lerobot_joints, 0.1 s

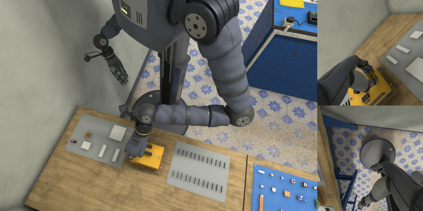R joints -45 9 0 122 39 -75 95, 174 -112 71, 9 92 -37, -8 -36 -93, 96, tips 15 -12 123, 21 106 124, 4 106 125, -13 107 122, -28 104 102. L joints -2 41 -42 121 -6 -74 69, 387 211 101, 0 0 -100, -97 -23 0, 13, tips 22 -33 124, 24 -63 125, 5 -59 124, -10 -43 56, -22 -41 51. Torso joints 875. Base. Camera 424 392 847, -31 -30 -90, -68 73 -1
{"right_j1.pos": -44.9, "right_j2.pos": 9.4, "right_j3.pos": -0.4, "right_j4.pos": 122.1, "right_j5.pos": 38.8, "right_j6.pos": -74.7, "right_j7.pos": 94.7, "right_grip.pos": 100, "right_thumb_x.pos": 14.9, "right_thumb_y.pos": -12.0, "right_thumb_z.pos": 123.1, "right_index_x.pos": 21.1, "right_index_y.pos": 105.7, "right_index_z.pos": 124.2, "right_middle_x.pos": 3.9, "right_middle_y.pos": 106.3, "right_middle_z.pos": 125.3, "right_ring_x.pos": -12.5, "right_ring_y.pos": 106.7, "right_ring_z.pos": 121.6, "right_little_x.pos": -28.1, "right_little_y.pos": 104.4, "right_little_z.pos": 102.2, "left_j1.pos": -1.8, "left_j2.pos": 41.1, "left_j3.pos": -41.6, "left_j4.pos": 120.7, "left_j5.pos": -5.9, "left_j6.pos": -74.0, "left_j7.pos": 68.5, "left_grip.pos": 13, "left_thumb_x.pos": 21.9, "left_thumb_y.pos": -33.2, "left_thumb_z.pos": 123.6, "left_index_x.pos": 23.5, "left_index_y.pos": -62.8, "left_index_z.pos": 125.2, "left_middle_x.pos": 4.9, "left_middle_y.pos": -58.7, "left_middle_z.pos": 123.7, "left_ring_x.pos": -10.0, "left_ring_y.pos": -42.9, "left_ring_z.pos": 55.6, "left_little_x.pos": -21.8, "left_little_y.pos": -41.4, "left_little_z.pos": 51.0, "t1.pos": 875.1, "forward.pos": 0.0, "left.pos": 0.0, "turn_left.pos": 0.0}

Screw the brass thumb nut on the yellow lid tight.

{"right_j1.pos": -44.9, "right_j2.pos": 9.4, "right_j3.pos": -0.4, "right_j4.pos": 122.1, "right_j5.pos": 38.8, "right_j6.pos": -74.7, "right_j7.pos": 94.7, "right_grip.pos": 100, "right_thumb_x.pos": 14.9, "right_thumb_y.pos": -12.0, "right_thumb_z.pos": 123.1, "right_index_x.pos": 21.1, "right_index_y.pos": 105.6, "right_index_z.pos": 124.3, "right_middle_x.pos": 3.9, "right_middle_y.pos": 106.3, "right_middle_z.pos": 125.3, "right_ring_x.pos": -12.6, "right_ring_y.pos": 106.7, "right_ring_z.pos": 121.6, "right_little_x.pos": -28.1, "right_little_y.pos": 104.3, "right_little_z.pos": 102.2, "left_j1.pos": -1.7, "left_j2.pos": 42.6, "left_j3.pos": -41.8, "left_j4.pos": 120.9, "left_j5.pos": -4.5, "left_j6.pos": -71.6, "left_j7.pos": 67.1, "left_grip.pos": 0, "left_thumb_x.pos": 9.0, "left_thumb_y.pos": -65.2, "left_thumb_z.pos": 107.6, "left_index_x.pos": 20.8, "left_index_y.pos": -43.8, "left_index_z.pos": 117.5, "left_middle_x.pos": 5.1, "left_middle_y.pos": -47.6, "left_middle_z.pos": 118.5, "left_ring_x.pos": -10.1, "left_ring_y.pos": -43.2, "left_ring_z.pos": 55.2, "left_little_x.pos": -21.1, "left_little_y.pos": -41.0, "left_little_z.pos": 51.0, "t1.pos": 875.1, "forward.pos": 0.0, "left.pos": 0.0, "turn_left.pos": 0.0}
